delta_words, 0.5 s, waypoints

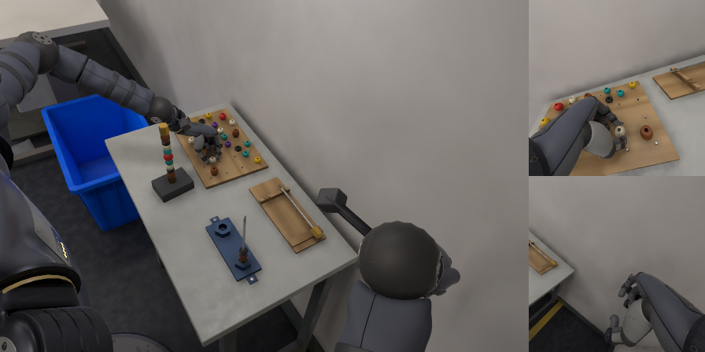R 216 510 266, 0 100 0, 78 0 62, 21, tips 16 22 106, 17 73 107, 6 44 74, -10 40 66, -22 39 59. L -108 868 857, 23 93 -29, -79 0 -62, 8, tips 15 -31 124, 16 -64 125, 6 -44 73, -10 -40 66, -21 -40 59. Base. Camera 895, 5 74 67, 100 -6 0

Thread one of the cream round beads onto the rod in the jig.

R close 1t500501500i501500500m500500499r500500499l501499500 L right 17 up 64 near 14 ccw 1 close 8t500491498i501507498m500500494r500500495l500499496
